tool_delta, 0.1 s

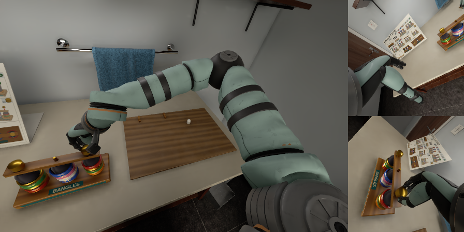R -212 380 241, 1 100 0, -98 1 19, 17, tips 11 25 104, 18 57 105, 3 52 103. L -455 217 -146, 0 100 0, 59 0 -81, 81, tips 13 10 103, 18 -89 104, 3 -90 105. Base. Head -37 31. Camera 523, 9 66 75, 99 -14 0

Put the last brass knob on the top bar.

R502501502500500555485t504514496i499486496m500499499 L500500500 B500500500 E500500
